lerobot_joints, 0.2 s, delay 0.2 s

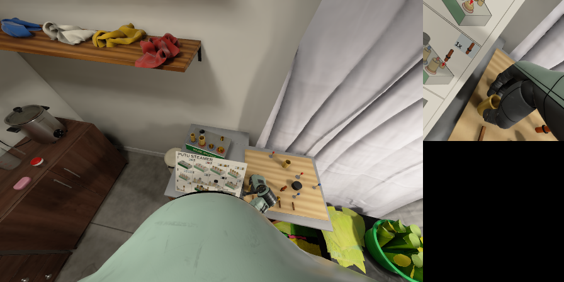R joints 55 -5 95 26 -62 -45, 405 -274 839, 1 0 -100, 96 -27 1, 27, tips 20 31 148, 31 77 149, 8 79 150, -13 49 78. Torso joints 793. Base. Camera 104 30 1767, 60 -6 -80, -7 -100 2
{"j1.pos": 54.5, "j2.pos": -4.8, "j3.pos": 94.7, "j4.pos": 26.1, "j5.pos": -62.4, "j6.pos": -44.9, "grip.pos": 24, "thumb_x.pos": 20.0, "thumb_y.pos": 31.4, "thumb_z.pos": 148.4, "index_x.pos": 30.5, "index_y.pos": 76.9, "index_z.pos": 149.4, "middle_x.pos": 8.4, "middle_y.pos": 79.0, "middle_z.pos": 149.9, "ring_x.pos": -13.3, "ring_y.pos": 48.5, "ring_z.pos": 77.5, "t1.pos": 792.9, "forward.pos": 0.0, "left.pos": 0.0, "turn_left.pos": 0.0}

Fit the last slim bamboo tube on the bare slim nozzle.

{"j1.pos": 54.0, "j2.pos": -4.6, "j3.pos": 97.9, "j4.pos": 25.1, "j5.pos": -65.4, "j6.pos": -42.7, "grip.pos": 10, "thumb_x.pos": 20.1, "thumb_y.pos": 44.7, "thumb_z.pos": 145.3, "index_x.pos": 29.4, "index_y.pos": 70.1, "index_z.pos": 147.5, "middle_x.pos": 7.4, "middle_y.pos": 71.5, "middle_z.pos": 147.4, "ring_x.pos": -13.3, "ring_y.pos": 48.5, "ring_z.pos": 72.4, "t1.pos": 792.9, "forward.pos": 0.0, "left.pos": 0.0, "turn_left.pos": 0.0}
